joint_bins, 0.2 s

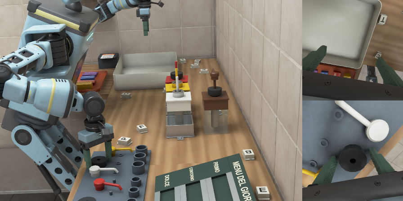R joints 115 113 -116 128 -107 70 -116, 236 -510 22, 0 0 -100, -72 -70 1, 72. L joints 126 78 -76 117 104 -111 41, 383 404 291, 0 0 -100, -2 -100 0, 110. Torso joints 424. Base. Camera 481 -1792 684, -4 94 -33, 100 2 -6

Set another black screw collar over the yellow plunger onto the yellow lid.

131 128 125 128 127 129 128 167 128 128 128 128 128 128 128 255 128 128 128 128
